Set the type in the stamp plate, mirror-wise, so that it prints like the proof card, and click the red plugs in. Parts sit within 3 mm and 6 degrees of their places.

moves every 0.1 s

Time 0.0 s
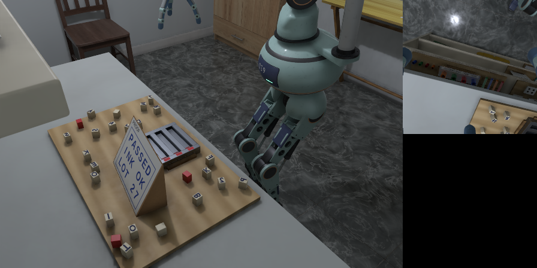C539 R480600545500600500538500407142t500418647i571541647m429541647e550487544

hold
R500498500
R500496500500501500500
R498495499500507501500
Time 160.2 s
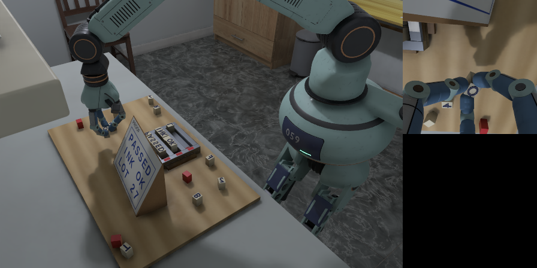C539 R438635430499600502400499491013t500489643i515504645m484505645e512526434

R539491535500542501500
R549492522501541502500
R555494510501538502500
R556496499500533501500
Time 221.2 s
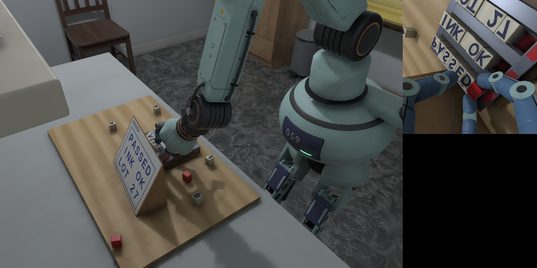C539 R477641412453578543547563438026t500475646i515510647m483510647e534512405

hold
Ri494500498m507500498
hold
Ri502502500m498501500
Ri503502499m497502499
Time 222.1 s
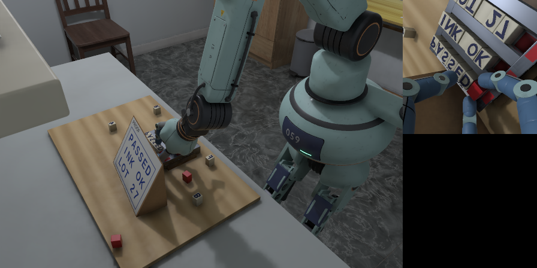C539 R477641412453578543547563438030t500475646i517511645m479512647e534512404

Ri506504502
Ri506505502
Ri506505502
Ri506506502
Ri505506502
hold
Ri504506502
Ri502501501m500500499
R500500500i503501501
R500498500
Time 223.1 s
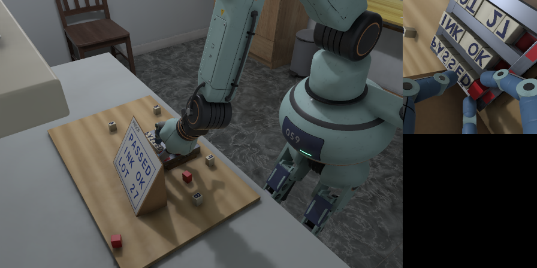C539 R477640412453578543547563438033t500475646i521512646m478512647e534512405

R500495500i504502502
R500491500i501501501
R500485500
R501479499499501501500
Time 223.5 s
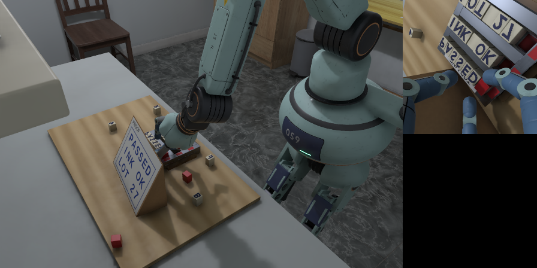C539 R477635411453578542547562437035t500475646i523513647m478512647e536509406

R508474493495506502500
R518471484490512504500
R530476473483521507500
R538486463477530508500
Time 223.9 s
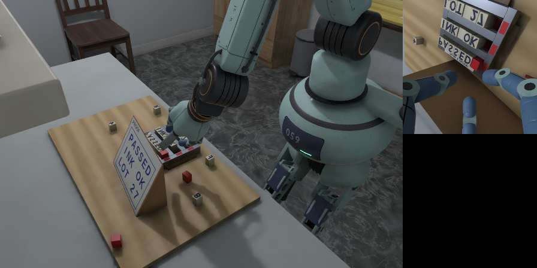C539 R487625402456582537524551417035t500475646i523513647m478512647e547500409

R539494459474537508500
R535499459473539508500
R529502460474540507500
R524504462475541505500
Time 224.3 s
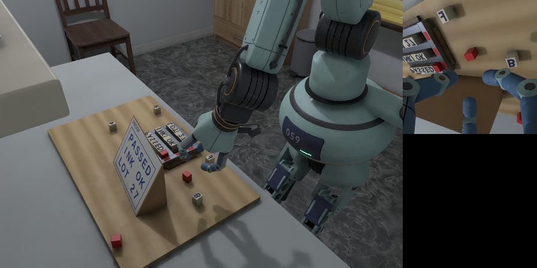C539 R502624385465590527466514407035t500475646i523513647m478512647e555497407

R516505464476542503500
R510506465476543502500
R503507469478543501500
R497507470478544500500
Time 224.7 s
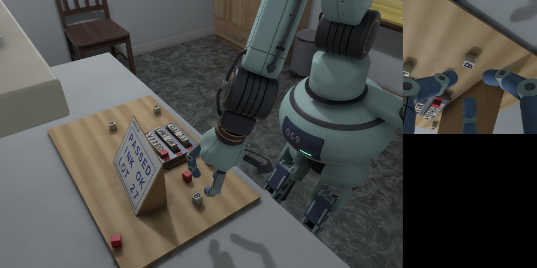C539 R506627370475596514416486448035t500475646i523513647m478512647e555498404

R490507472480544499500
R484507475481544497500
R477507477482544495500
R471508479484544494500
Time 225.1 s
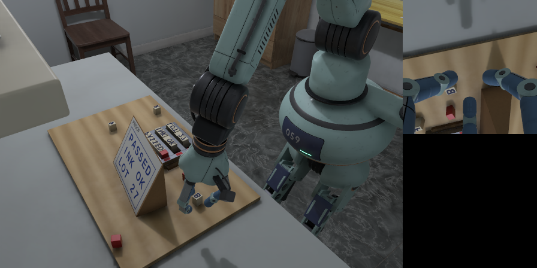C539 R499630358486599500402486517035t500475646i523513647m478512647e548503401

R464509480485545492500
R459509482486545491500
R453509485487544490500
R449509487489542489500
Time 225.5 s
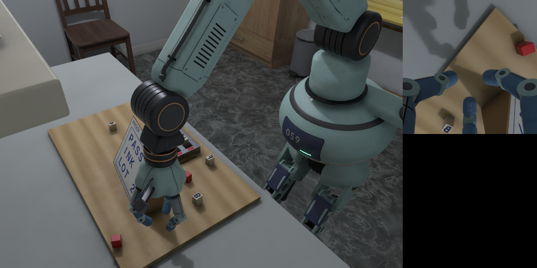C539 R483633351495599489429504570035t500475646i523513647m478512647e536514400

R450509490491538489500
R454508493493532490500
R463507495494524492500
R471508497496518494500
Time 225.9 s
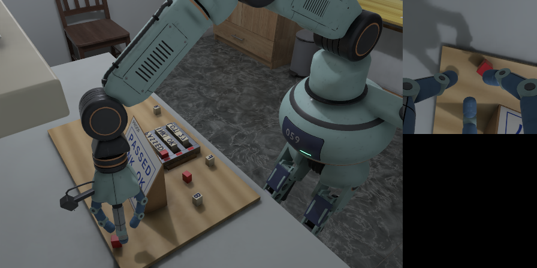C539 R462637346503597478476522595035t500475646i523513647m478512647e523529400

R482507498498512496500
R491506499499506499500
R497504500499502500500
R499502500
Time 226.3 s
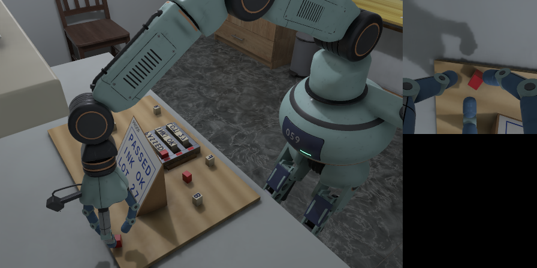C539 R458639346504597476485524596035t500475646i523513647m478512647e520535400

hold
hold
R501502498
R502505497
R502508497
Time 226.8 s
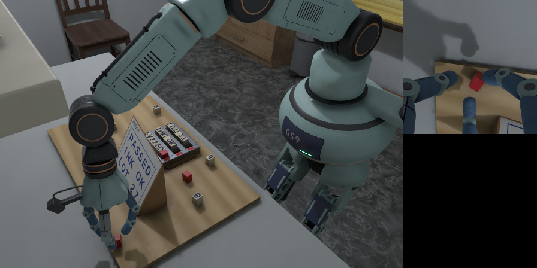C539 R459641345504597476485524596035t500475646i523513647m478512647e520536400

R501509498
R500508500
R500506500
hold
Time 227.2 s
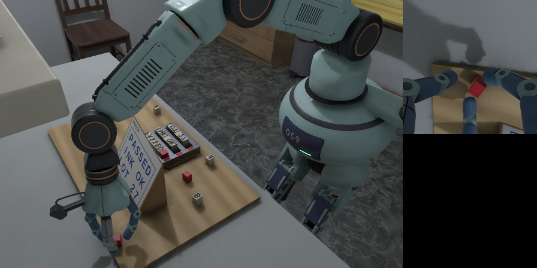C539 R459644345504597476485524596035t500475646i523513647m478512647e519538399

R500501500
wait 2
Ri497498501m503498501
hold
Ri496498500
Ri495497499m504498499
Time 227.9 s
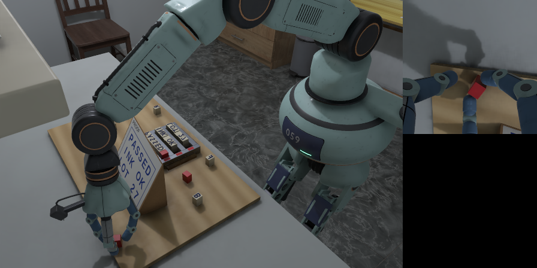C539 R459644345504597476485524596031t500475646i520511648m481511648e519538399

Ri495497499m504498499
Rm504498499
hold
Ri496498498m504498499
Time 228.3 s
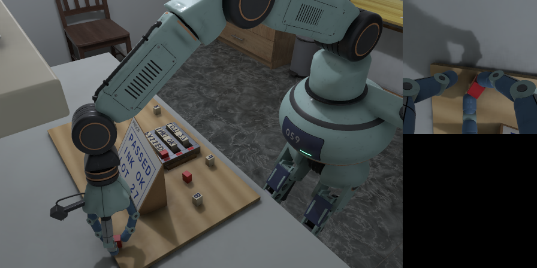C539 R459644345504597476485524596026t500475646i517509647m483509647e519538399

Ri494498498m505498499
Ri492498497m506499499
Ri492499497
Ri492500497m507500497
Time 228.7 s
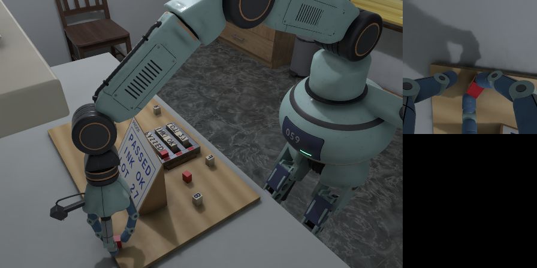C539 R459644345504597476485524596025t500475646i516508647m483508648e519538399

Ri492501497m508501497
R501499500500499501500
R502496501
R510492501500499500500
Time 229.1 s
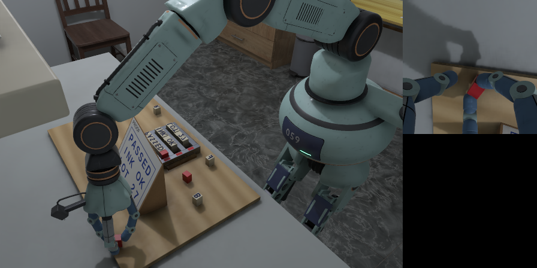C539 R459644345503597476484524596026t500475646i515509647m484510647e519537399

R520490501
R532491502501497500500
R543492504501496500500
R554493507500495500500
